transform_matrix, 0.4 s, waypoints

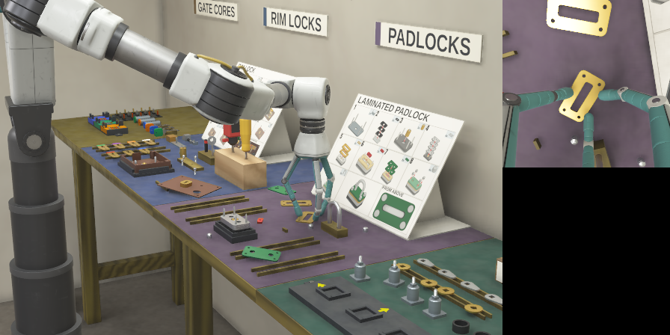R 628 -123 12, 0 0 -100, 77 -64 0, 39, tips 0 -28 199, 20 15 198, -19 15 198. Base. Camera -129 -1791 628, 33 91 -26, 94 -34 -1
matrix: 0.639 0.769 -0.001 0.628 0.769 -0.639 -0.001 -0.123 -0.002 0.000 -1.000 0.012; gripper: 0.039; thumb: 0.000 -0.028 0.199; index: 0.020 0.015 0.198; middle: -0.019 0.015 0.198
base: 0.000 0.000 0.000

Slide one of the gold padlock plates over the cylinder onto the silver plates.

matrix: 0.638 0.770 0.008 0.627 0.770 -0.638 -0.006 -0.123 0.000 0.010 -1.000 0.018; gripper: 0.024; thumb: 0.000 -0.022 0.198; index: 0.017 0.010 0.197; middle: -0.016 0.010 0.197
base: 0.000 0.001 0.000
